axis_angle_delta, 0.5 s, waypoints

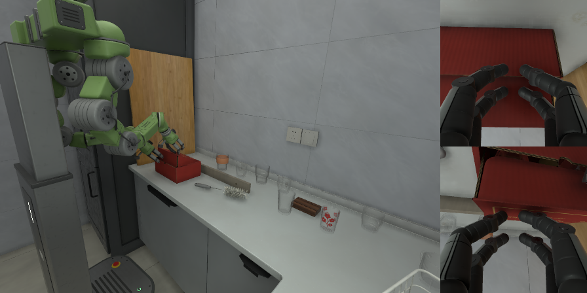R 514 -42 190, 58 4 -81, -8 100 0, 14, tips 19 -15 146, 18 15 146, -18 15 147, -18 -15 147. L 461 85 117, 67 -8 -73, 13 99 0, 14, tips 18 15 146, 18 -15 147, -18 -15 147, -18 15 147. Base. Camera -278 -951 554, 77 57 -27, 60 -80 4

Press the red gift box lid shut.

right position: -0.1 0.0 -0.2; rotation: -0.74 -0.10 0.66 0.1; gripper: 1.6; thumb: 0.0 0.0 0.0; index: 0.0 0.2 0.1; middle: 0.0 0.0 0.0; ring: 0.0 0.0 0.0
left position: -2.0 0.2 0.7; rotation: -0.69 -0.54 -0.48 0.2; thumb: 0.0 0.0 0.0; middle: 0.0 0.0 -0.1; ring: 0.0 -0.1 0.0
base: 0.0 0.0 0.0
